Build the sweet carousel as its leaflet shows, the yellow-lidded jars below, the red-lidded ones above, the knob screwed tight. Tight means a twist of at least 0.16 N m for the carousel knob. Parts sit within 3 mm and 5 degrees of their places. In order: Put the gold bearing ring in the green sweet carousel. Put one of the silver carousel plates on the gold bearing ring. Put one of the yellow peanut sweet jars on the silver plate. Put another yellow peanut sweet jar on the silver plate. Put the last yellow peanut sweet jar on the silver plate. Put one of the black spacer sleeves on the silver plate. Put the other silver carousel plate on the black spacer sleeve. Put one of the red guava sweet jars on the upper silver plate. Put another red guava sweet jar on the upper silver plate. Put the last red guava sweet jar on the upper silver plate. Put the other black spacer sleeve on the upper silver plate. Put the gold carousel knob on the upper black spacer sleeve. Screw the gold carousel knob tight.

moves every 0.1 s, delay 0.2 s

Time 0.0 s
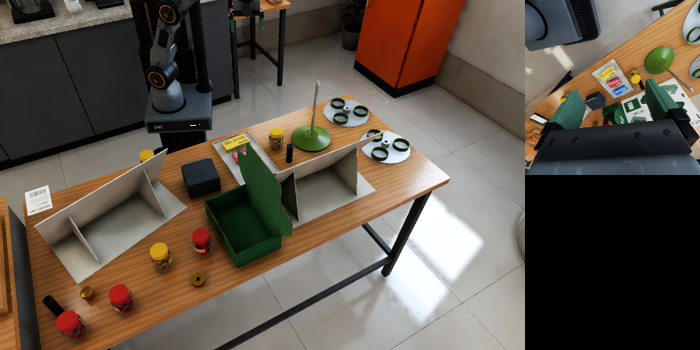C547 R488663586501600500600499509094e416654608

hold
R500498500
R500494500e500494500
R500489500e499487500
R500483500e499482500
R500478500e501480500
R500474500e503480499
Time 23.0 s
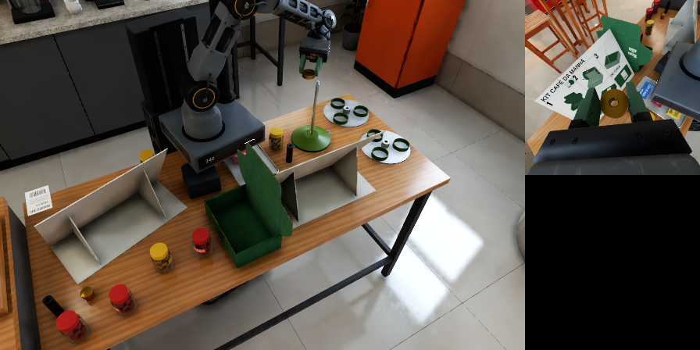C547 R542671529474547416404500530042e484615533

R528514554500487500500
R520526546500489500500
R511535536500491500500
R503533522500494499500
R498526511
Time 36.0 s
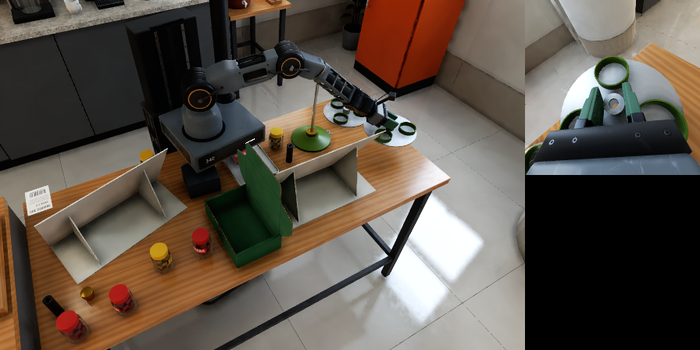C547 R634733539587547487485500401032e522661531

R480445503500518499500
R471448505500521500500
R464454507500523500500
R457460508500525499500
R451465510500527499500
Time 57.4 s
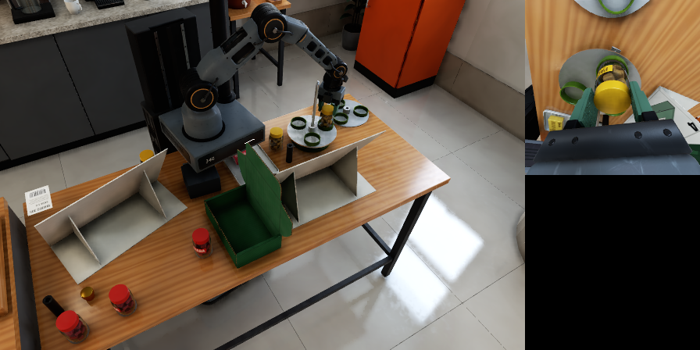C547 R570736559500600500587500451051e506634537

R502499489499519500500
R501499490499517500500
R500499492500513500500
R500500496500507500500
hold
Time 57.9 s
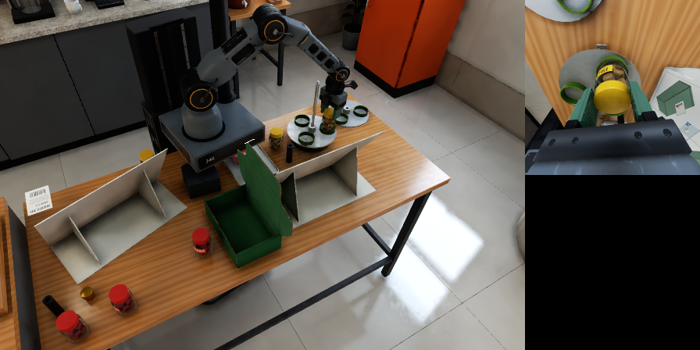C547 R571736554500600499567500425051e507634534

hold
R499500500500500500511
hold
hold
hold
hold
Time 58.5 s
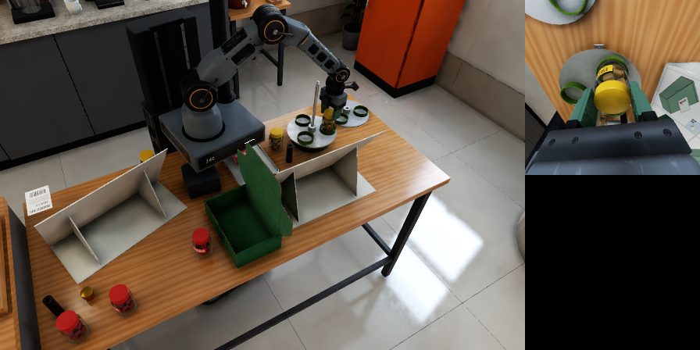C547 R571736553500600500562500421051e507634533

hold
R500498499
R500490499
R501479500500500500514
R504464499500499500500
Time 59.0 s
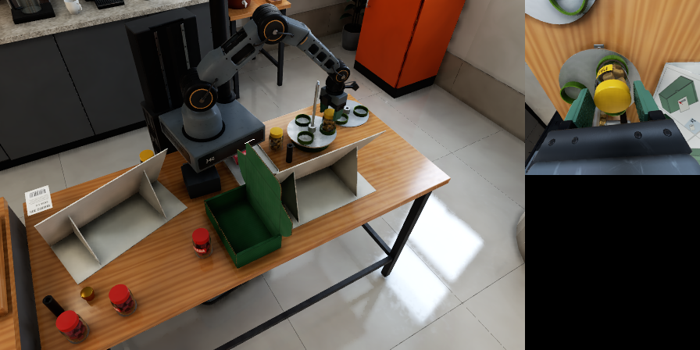C547 R571735552500600499562500421062e507634533

R507452498500498500500
R509446496500497501500
R509444496499496501500
R502444495499495501500
R492446493499493502500
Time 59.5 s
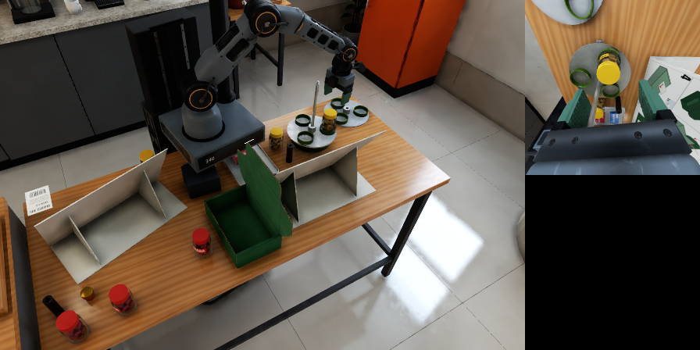C547 R575711551499600499565500424076e501627531

R477458490498491502500
R465472490497490502500
R457488491497490503500
R453500491498490503500
R452510491498491502500
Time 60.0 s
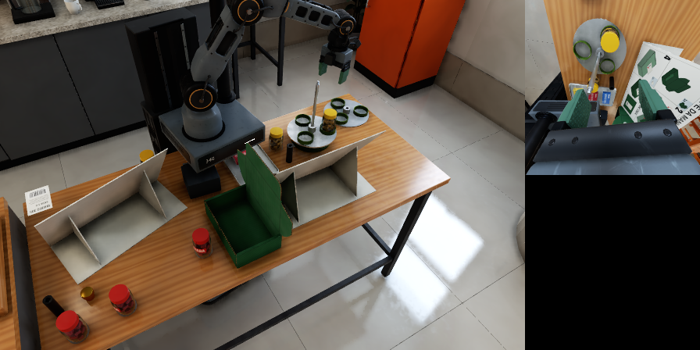C547 R564689547497600496576499435076e488616527

R451516491498491502500
R451523492497490503500
R453530492497489502500
R458538493497488502500
R463544493497488502500
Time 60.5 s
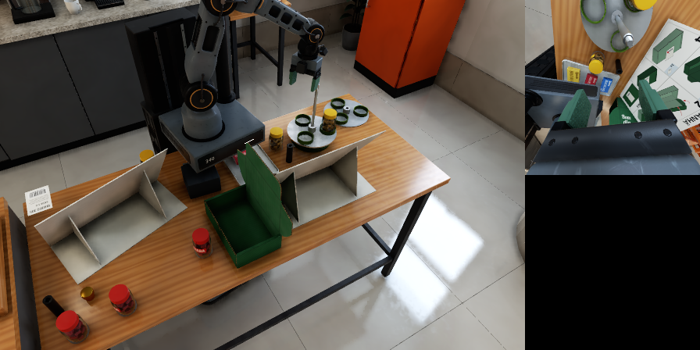C547 R537697542495599490587500450076e470607523

R470549495497489502500
R477552496497489502500
R483552497497489501500
R488549497498491501500
R492537498498493501500
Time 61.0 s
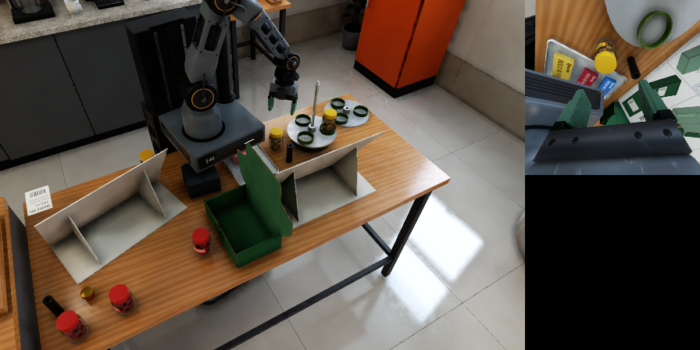C547 R520724538495598483596500471076e472608526

R495524499499496500500
R497512500500498500500
hold
hold
hold
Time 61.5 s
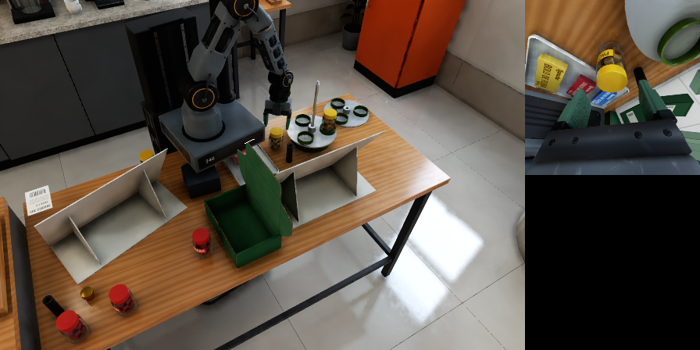C547 R517739538495598480598500480076e484614532

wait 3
R500506500
R500513500
R500517500
R500517500
R500514500
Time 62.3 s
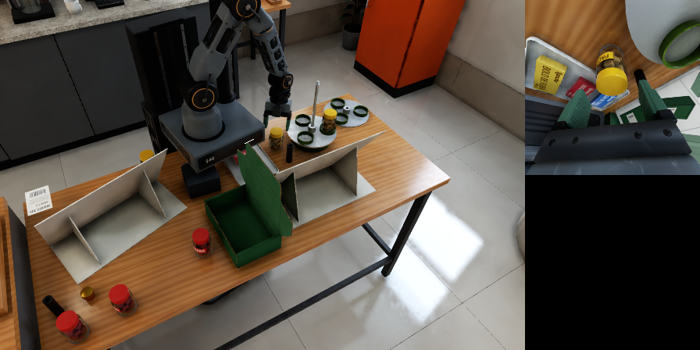C547 R517741538496598480598500480076e486616533

R500510500
hold
hold
hold
R500500500500500500460
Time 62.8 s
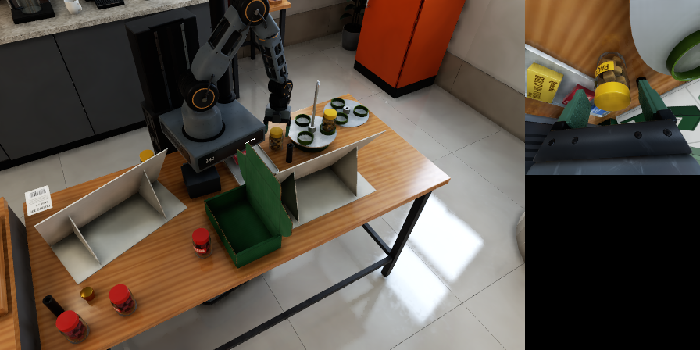C547 R517748538495598480598500480076e492620536

R500500500500500500460
R500500500500500500460
hold
R500500499500500500460
R500500499500500500460
R500500500500500500460
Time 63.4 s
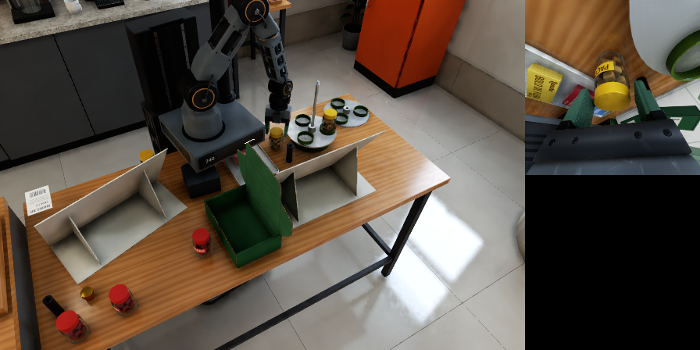C547 R517748538496598480598500480060e492620535

R500500500500500499490
R500500500500500500490
R500500500500500500490
hold
hold
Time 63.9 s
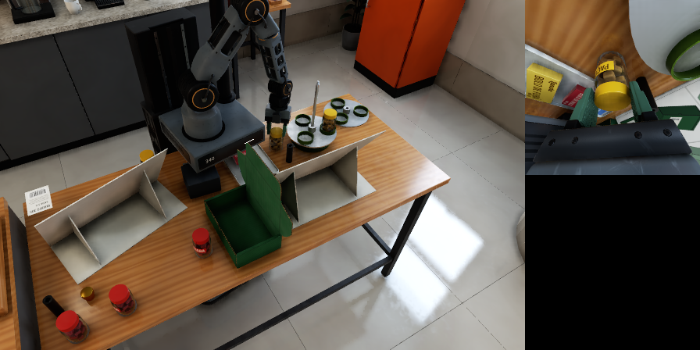C547 R517748538496598480598500480051e492620535

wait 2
R500488501
R500476503500497500500
R501465509500491500500
R504458518500485500500
R516458528500479500500
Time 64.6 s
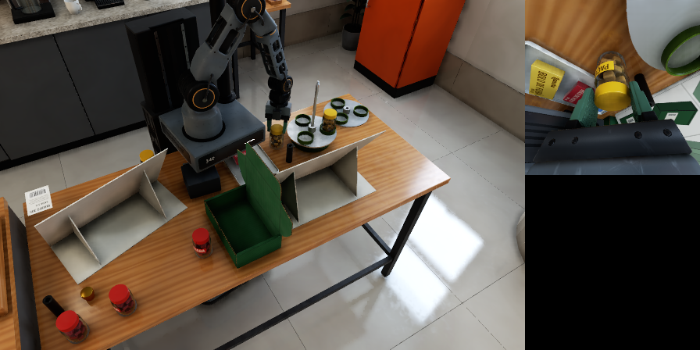C547 R517743538497598480598500482050e487617534

R528463535500475500500
R540474538500476500500
R546485539500477500500
R546496536500479500500
R540505532500482500500
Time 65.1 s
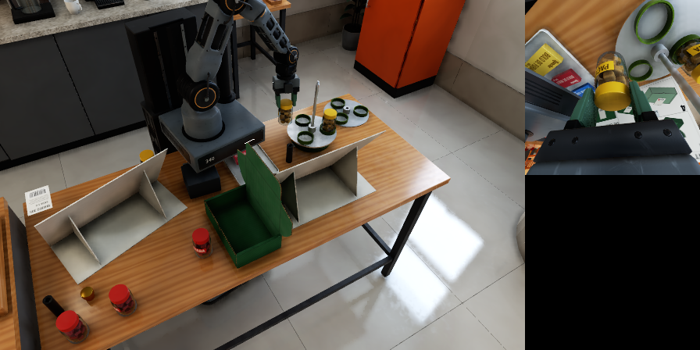C547 R528723554505598480598500521050e477612534

R527513521500488499500
R513517510500495499500
R504511503
R501504500501499500500
hold
